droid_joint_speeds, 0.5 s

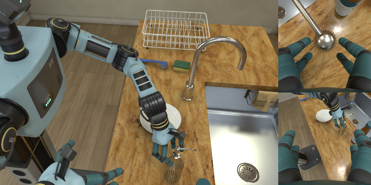R joints -5 63 49 124 -53 96 -115, 337 -281 431, 27 77 -58, 92 -38 -8, 112, tips 19 -66 131, 19 66 131, -19 66 131, -19 -66 131. L joints 66 8 -72 83 -131 79 -55, 538 -78 167, 35 -23 -91, -56 -83 0, 54, tips 19 35 131, 19 -35 131, -19 -35 131, -19 35 131. Torso joints 861. Camera 476 -524 925, -8 70 -71, 99 12 0

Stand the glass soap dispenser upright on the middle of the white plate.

[0.00, 0.00, 0.00, 0.00, 0.00, 0.00, 0.00, 0.00, 0.000, 0.000, 0.000, 0.000, 0.000, 0.000, 0.000, 0.000, 0.000, 0.000, 0.000, 0.000, 0.00, 0.00, 0.00, 0.00, 0.00, 0.00, 0.00, 0.75, 0.000, -0.029, 0.001, 0.000, 0.027, 0.000, 0.000, 0.027, 0.000, 0.000, -0.027, 0.000, 0.000]
